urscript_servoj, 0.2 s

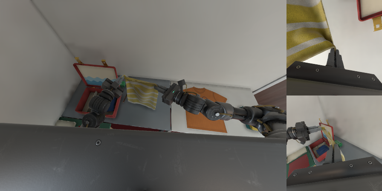R joints 40 48 -84 138 12 -37 46, 425 -58 408, 59 76 -28, 79 -61 0, 3. L joints -9 16 -21 136 5 -42 160, 483 156 406, 94 -31 -16, 35 81 48, 3. Torso joints 945. Base. Head 3 61. Camera 115 3 863, 48 3 -88, 5 -100 0
servoj([0.7065, 0.8398, -1.4602, 2.4018, 0.2011, -0.6477, 0.7949]) # right
rq_move(248) # right
servoj([-0.1557, 0.2767, -0.3711, 2.3796, 0.0833, -0.7339, 2.7895]) # left
rq_move(249) # left
set_torso([0.945])
set_base([0.000, 0.000, 0.0000])
set_head([0.0533, 1.0659])

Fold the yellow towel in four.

servoj([0.6827, 0.8394, -1.4578, 2.4079, 0.2211, -0.6458, 0.7679]) # right
rq_move(255) # right
servoj([-0.1706, 0.2645, -0.3669, 2.3865, 0.0935, -0.7375, 2.7554]) # left
rq_move(253) # left
set_base([0.000, 0.000, -0.0001])
